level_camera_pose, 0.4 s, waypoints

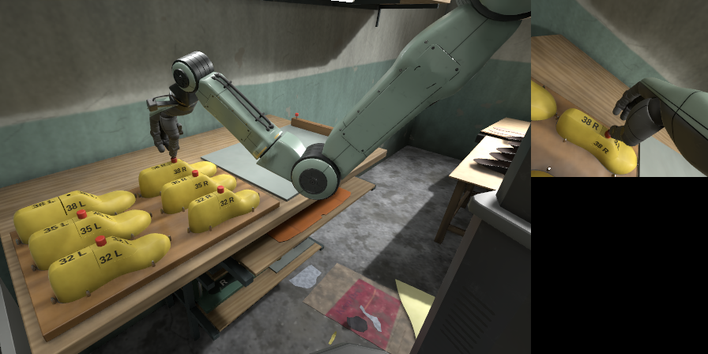R -264 319 733, -5 100 7, -70 -8 71, 23, tips 20 37 148, 31 79 150, 8 78 149, -13 49 79. Base. Camera 444, 1 48 88, 100 -2 0
R434580433495600507430492571023t500500500i500500500m500500500r500500500 B500500500

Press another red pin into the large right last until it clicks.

R439576440496600507430492571033t499492502i500501500m501501501 B500500501
